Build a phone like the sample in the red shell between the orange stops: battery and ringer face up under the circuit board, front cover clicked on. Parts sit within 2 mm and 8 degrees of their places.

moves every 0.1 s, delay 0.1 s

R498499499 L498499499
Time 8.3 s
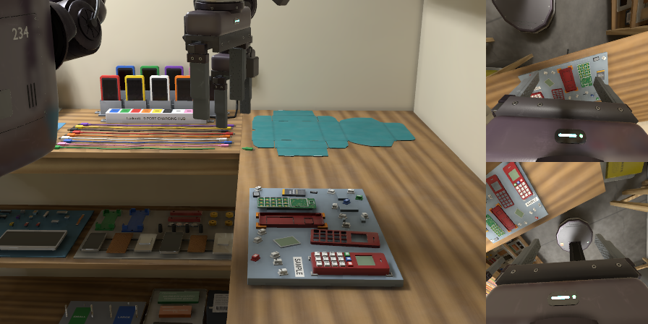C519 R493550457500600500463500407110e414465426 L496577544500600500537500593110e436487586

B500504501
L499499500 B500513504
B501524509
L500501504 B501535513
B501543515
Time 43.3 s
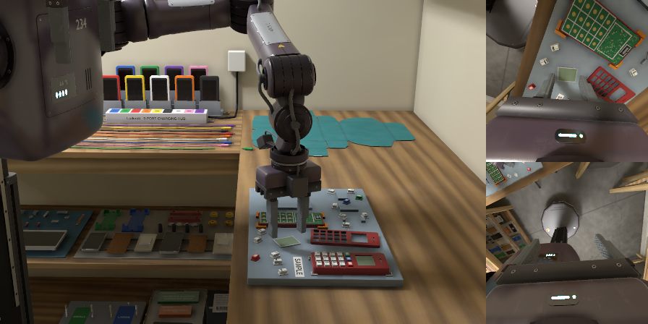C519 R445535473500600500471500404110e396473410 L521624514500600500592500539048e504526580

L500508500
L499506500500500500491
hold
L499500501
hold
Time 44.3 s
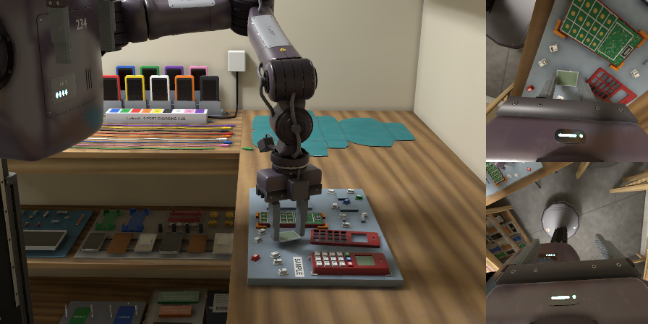C519 R445535473500600500471500404110e396473410 L521624514500600500593500536041e504527580

L505493515500535500500e497488508
L508498521500548500500e496487510
L509499523500554500500e495487512
L508499523500556500500e495489511
L508499523500556499500e495490509
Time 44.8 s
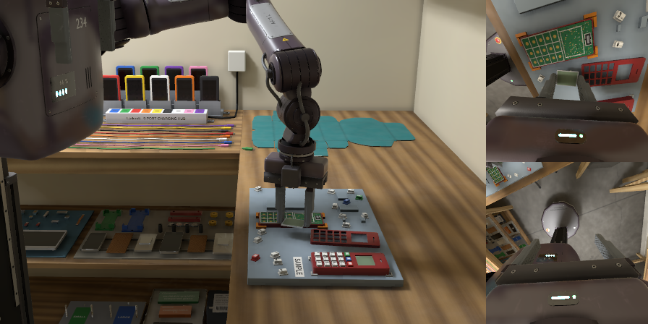C519 R445535473500600500471500404110e397473410 L525622524500600500590500457041e502521585

L509500523500555500500e495489508
L509499522500554500500e495497512
L508499521500550500500e495502514
L505502515500537500500e497506510
L503503509500523500500e499506505
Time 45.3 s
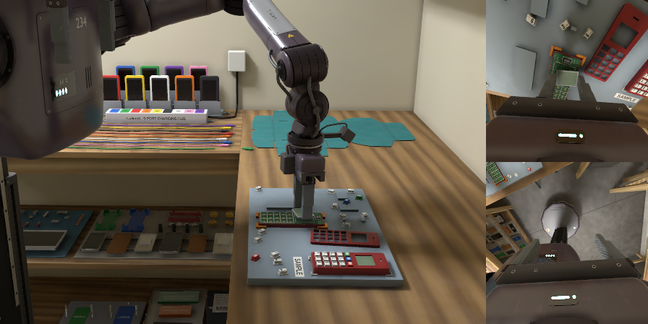C519 R445535473500600500471500404110e397472410 L531622536500600500514500401041e498518592

L501504505500512500500e500505502
L499505501
L499504499
hold
L499499500
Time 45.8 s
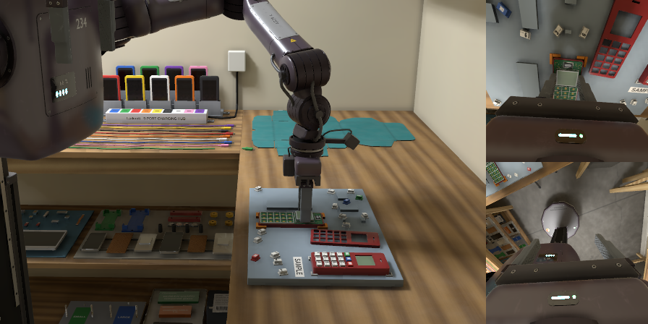C519 R445535473500600500471500404110e397473410 L531625537500600500498500400041e498520594

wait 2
L498501500
L498502500500500499504
hold
L499500500
hold
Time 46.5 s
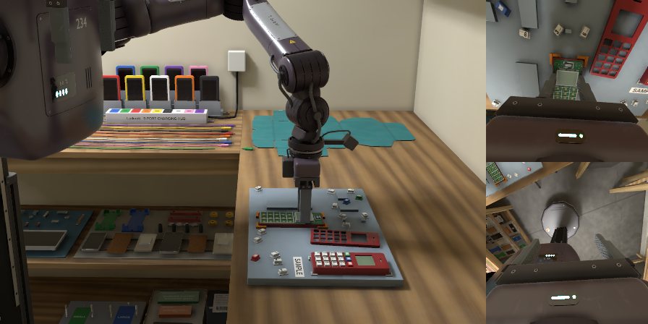C519 R445535473500600500471500404110e397473410 L531626537500600500498500400041e498520594

hold
hold
hold
L499494500
L499490501500500500469
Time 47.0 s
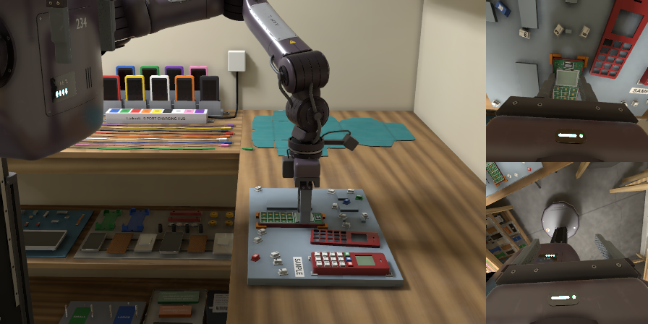C519 R445535473500600500471500404110e397473410 L531626537500600500498500400045e498520594

L503490508500503500500
L508492518500508500500
L514495532500513500500e492505517
L520498543500517500500
L522500548500520500500
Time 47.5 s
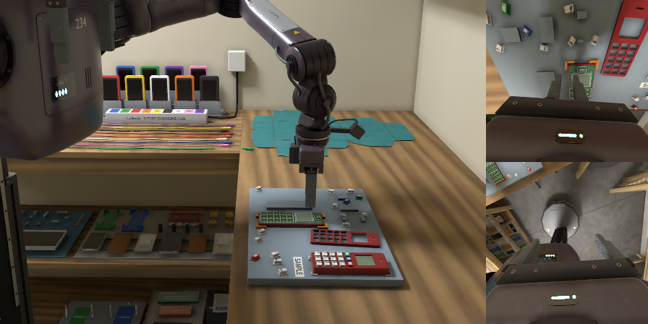C519 R445535473500600500471500404110e397473410 L536622548500600500483500401015e495520599

L522499548500521500500e491505515
L521499547500520500500e493507512
L519499543500518500500e496506507
L514499531501514499500e498506504
L508499519501509499500e500505501
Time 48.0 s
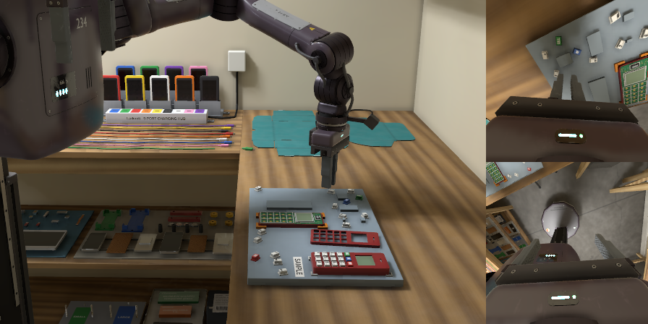C519 R445535473500600500471500404110e397473410 L549622574500600499449499414014e490522608

L504499509
L500499502500501500500
hold
hold
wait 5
L499506499
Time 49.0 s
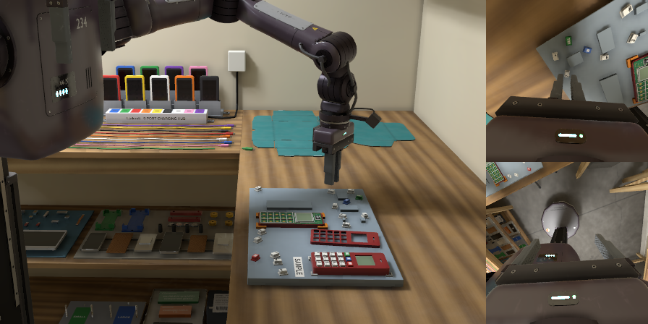C519 R445535473500600500471500404110e397473410 L550622577500600500444500417014e490523609

L499513499
L498512500
L499507499500500500493
L499503499
hold
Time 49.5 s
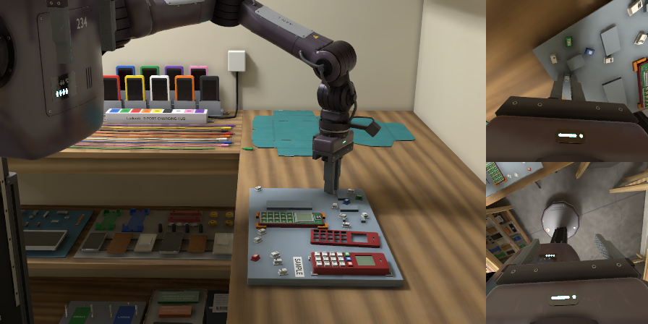C519 R445535473500600500471500404110e397473410 L550627577500600500444500417014e491525608

hold
L498498500
L499492500
L498486498500501499497
L491486491500506499500
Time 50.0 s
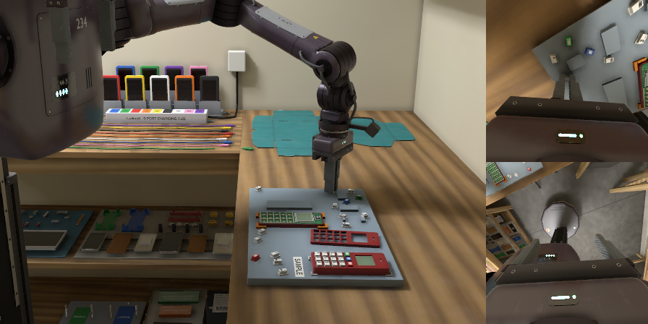C519 R445535473500600500471500404110e397473410 L550626577500600500444500417008e490525608

L482489484500513500500
L470493472500523501500
L461497461500531500500
L456499457500534500500e502494496
L456499457500535500500
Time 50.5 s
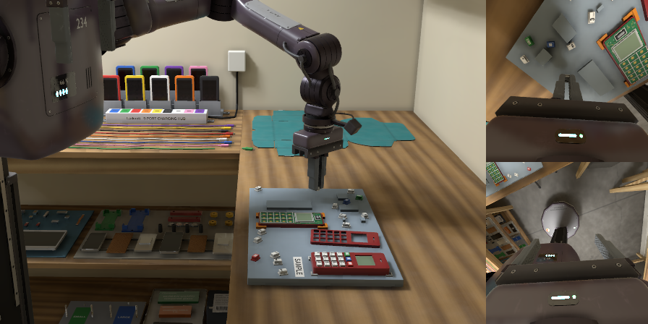C519 R445535473500600500471500404110e397473410 L538622565500600500420500440008e488523611

L457499458500534500500
L460499461500531500500
L470501471500523500500
L481503482500515501500
L490505492500507501500
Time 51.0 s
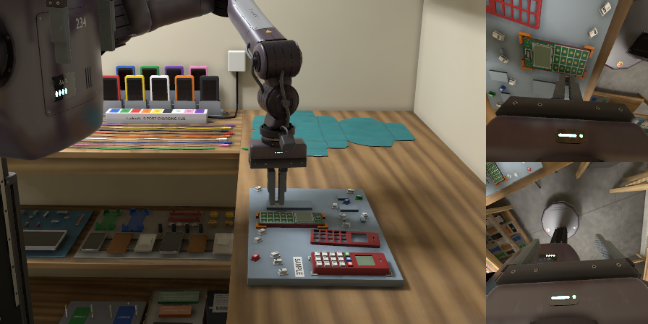C519 R445535473500600500471500404110e397472410 L517622544501600500400501496008e492520605

L497506498
hold
hold
hold
L499501499
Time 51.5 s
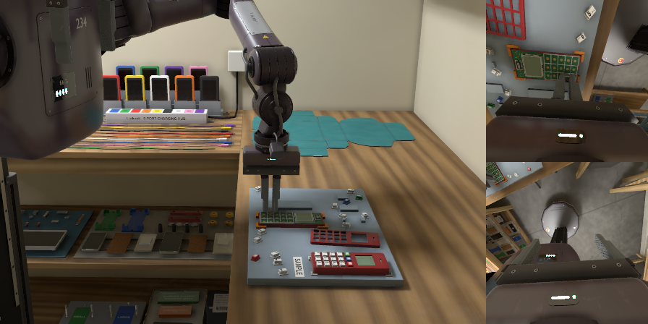C519 R445535473500600500471500404110e397473410 L514624542500600500400500502008e493521604

L499503499500500500505
hold
hold
hold
hold
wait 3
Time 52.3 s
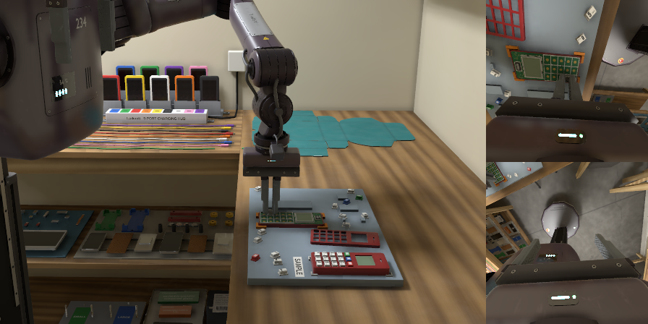C519 R445535473500600500471500404110e397473410 L514625542500600500400500502008e493521603

hold
hold
L499498500
L499494500
L501491500
L510492500500499500500e501494497
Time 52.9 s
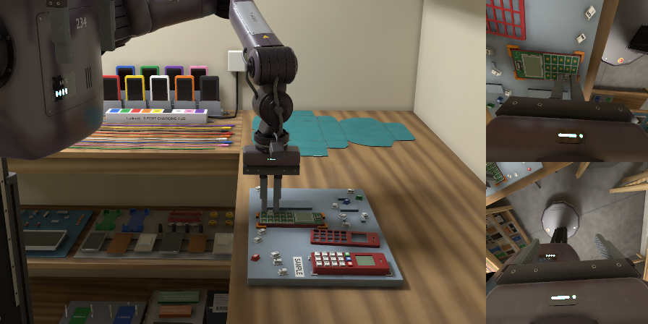C519 R445535473500600500471500404110e397473410 L514623542500600500400500502013e493521604

L521495501500497500500e504494492
L537497501500495500500
L551499502500494500500
L557500503500493500500
L558499503500493499500
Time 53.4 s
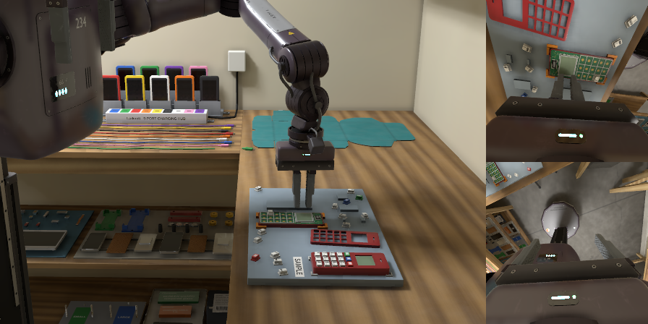C519 R445535473500600500471500404110e397472410 L534622543499600500400499494013e496519598

L556499503500493499500
L552498502500494499500
L538498501500495499500
L523499501500497499500
L510499501
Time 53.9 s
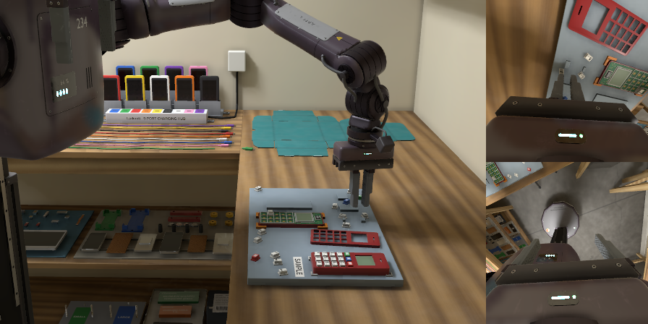C519 R445535473500600500471500404110e397472410 L561622543499600500402499482013e503523582

L502499501
hold
hold
hold
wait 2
L499499501
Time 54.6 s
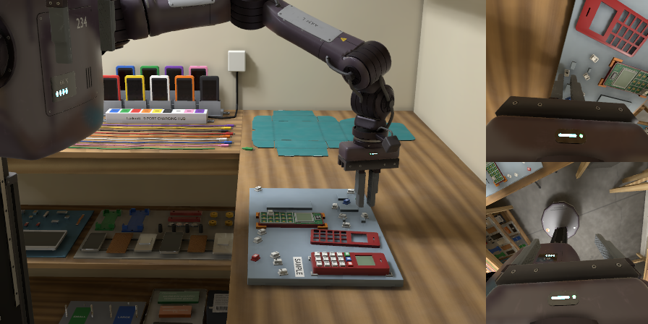C519 R445535473500600500471500404110e397473410 L563622544500600500402500482013e503523580

hold
hold
hold
L498507500
L498513500
L499512500e502513496
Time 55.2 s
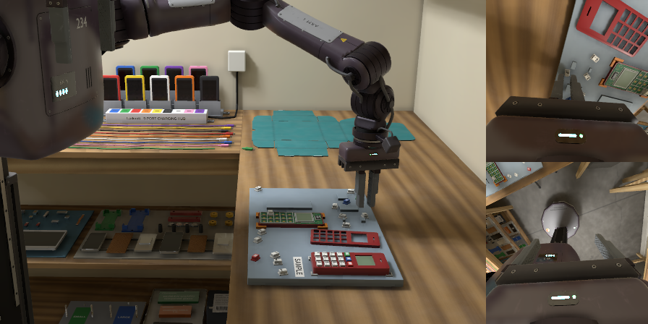C519 R445535473500600500471500404110e397473410 L563623544500600500402500482013e503524580

L499508500500500500495
hold
L499500500
hold
hold
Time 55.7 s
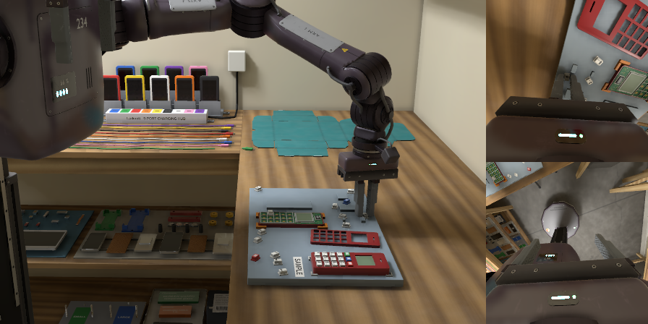C519 R445535473500600500471500404110e397473410 L563627544500600500402500482012e504527579

hold
L499498500
L499492500500500500497
L498486500500498500500
L493486499500491500500
L487489497500482500500
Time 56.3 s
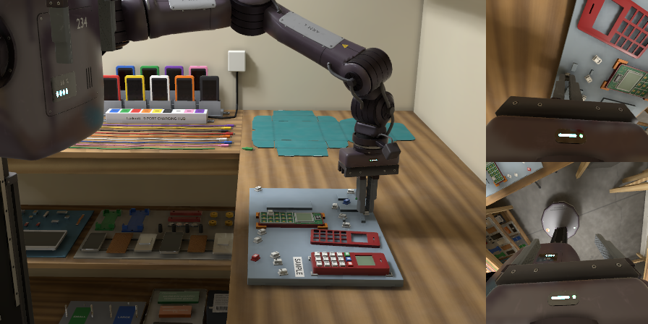C519 R445535473500600500471500404110e397473410 L563624544500600500402500481008e503526580

L479493495500469500500
L472498494500457500500
L469500494501451500500
L469499493500450500500e495501513
L469499492500450500500e495497512
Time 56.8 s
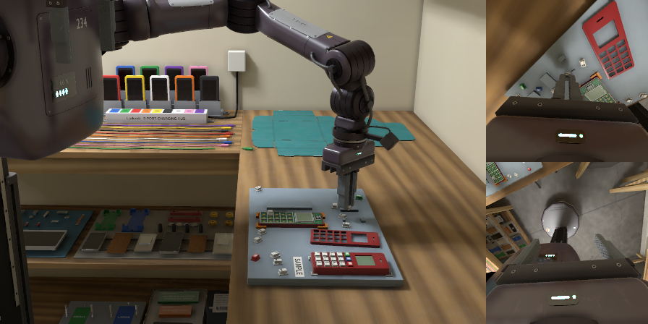C519 R445535473500600500471500404110e397473410 L551622542500600500434500425008e501527590

L469499493500450500500e495498511
L468500493500450500500e496500509
L469499493500450500500e496503509
L469499493500450500500e497499506
L469500493500450501500e498499504
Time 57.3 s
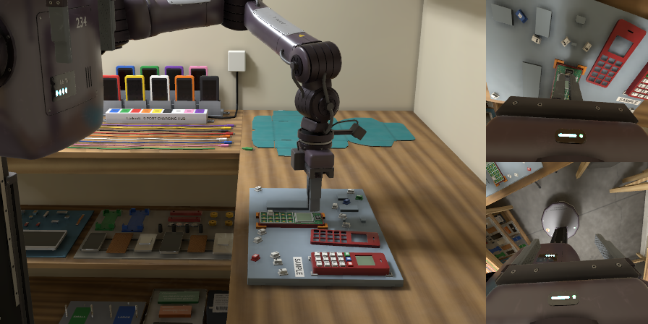C519 R445535473500600500471500404110e397473410 L534621538501600500523500403008e498527597

L469499492500450501500e499501502
L469500493500450500500e499498501
L470499493500451500500e499499501
L472499494500455500500e499504503
L479501496500466500500e500506501
